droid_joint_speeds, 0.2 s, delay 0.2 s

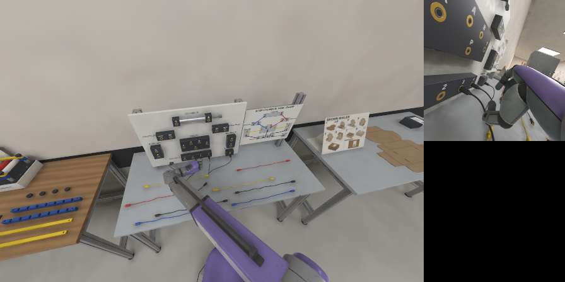R joints -55 69 201 -75 -91 129, 592 400 118, 61 -29 -74, 41 -68 60, 12, tips 18 26 104, 17 70 105, 6 36 86, -9 32 78, -18 32 70. Torso joints 696. Base. Camera 36 191 920, 70 15 -70, 21 -98 0

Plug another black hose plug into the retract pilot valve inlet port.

[-0.01, 0.05, -0.052, 0.49, -0.18, 0.29, 0.88, 0.000, 0.000, 0.000, 0.000, 0.000, 0.000, 0.000, 0.000, 0.000, 0.000, 0.000, 0.000, 0.000, 0.000, 0.000, 0.000, 0.000, 0.000, 0.00]
